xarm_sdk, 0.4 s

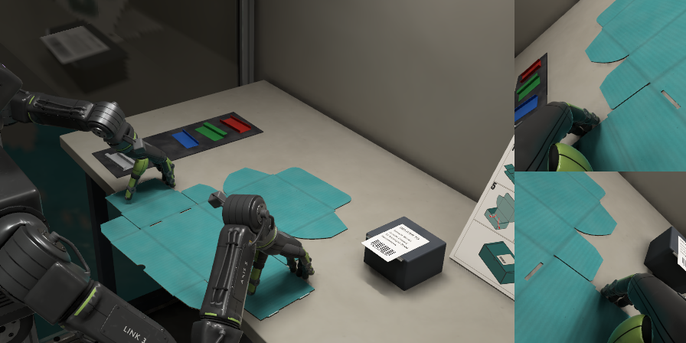R 503 -219 18, -7 0 -100, 99 11 -7, 96, tips 15 -12 123, 21 106 124, 4 106 125, -13 107 122, -28 104 102. L 461 220 19, -8 -1 -100, -99 -10 8, 96, tips 15 12 123, 21 -106 124, 4 -105 125, -13 -107 122, -28 -104 102. Base. Camera -212 -1171 960, 50 71 -50, 82 -57 1
right.set_servo_cartesian([502.8, -218.7, 18.3, -175.8, -0.4, 96.1])
right.set_gripper_position(850)
right.move_thumb(15.1, -12.1, 123.0)
right.move_index(21.1, 105.7, 124.2)
right.move_middle(4.4, 106.1, 124.9)
right.move_ring(-12.5, 106.7, 121.6)
right.move_little(-28.1, 104.4, 102.2)
left.set_servo_cartesian([461.3, 219.6, 18.8, 175.5, 0.0, -84.3])
left.set_gripper_position(850)
left.move_thumb(15.1, 12.1, 123.0)
left.move_index(21.1, -106.1, 124.1)
left.move_middle(4.1, -105.4, 125.2)
left.move_ring(-12.5, -106.9, 121.6)
left.move_little(-28.1, -104.4, 102.2)
base.move(0.0, 0.0, 0.0)

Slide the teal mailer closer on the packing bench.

right.set_servo_cartesian([443.7, -226.6, 5.7, -171.3, -0.2, 90.8])
right.set_gripper_position(779)
right.move_thumb(14.9, -12.0, 123.1)
right.move_index(21.1, 105.6, 124.2)
right.move_middle(4.4, 88.5, 127.9)
right.move_ring(-12.6, 106.7, 121.6)
right.move_little(-28.2, 104.3, 102.2)
left.set_servo_cartesian([445.7, 221.5, 8.6, 172.3, -0.3, -90.0])
left.set_gripper_position(769)
left.move_thumb(15.1, 12.0, 123.1)
left.move_index(21.1, -105.6, 124.2)
left.move_middle(5.2, -89.3, 127.6)
base.move(-0.1, 0.0, 0.0)
